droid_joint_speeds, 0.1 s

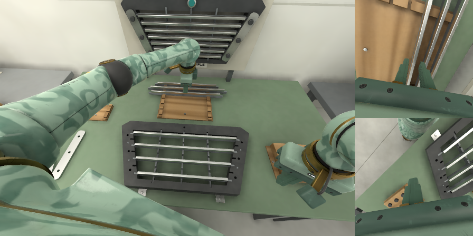R joints -46 147 38 137 111 -57 110, 322 -179 152, -1 1 -100, 15 99 1, 0. L joints 76 17 -72 47 91 -96 -13, 644 209 67, 14 5 -99, 93 33 15, 24. Torso joints 366. Base. Head 23 53. Camera 125 30 544, 56 24 -80, 40 -92 0

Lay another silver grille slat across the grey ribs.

[0.00, 0.00, 0.00, 0.00, 0.00, 0.00, 0.01, 1.00, -0.03, -0.03, 0.00, -0.07, -0.04, 0.07, -0.06, 0.78, 0.000, 0.000, 0.000, 0.00, 0.00, 0.00]
